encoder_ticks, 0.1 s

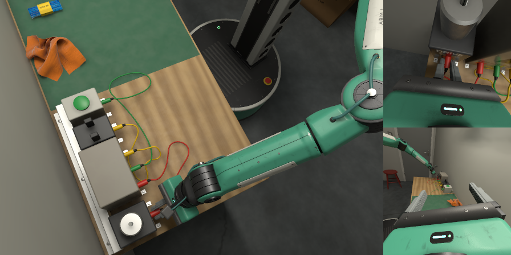R joints -15 45 50 121 -53 74 -68, 410 -429 1218, 55 83 -8, 79 -48 38, 110. L joints 81 42 -117 61 -90 22 15, 810 399 852, 59 -12 -80, -20 -98 0, 15. Torso joints 705. Base. Camera 830 420 1706, -27 -17 -95, -77 63 11
1880,2562,2620,3419,1445,2895,1279,110,2975,2521,719,2742,1022,2300,2222,15,705,0,0,2048

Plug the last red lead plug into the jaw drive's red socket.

1880,2561,2620,3420,1445,2895,1279,110,2973,2522,720,2744,1021,2294,2225,31,705,0,0,2048
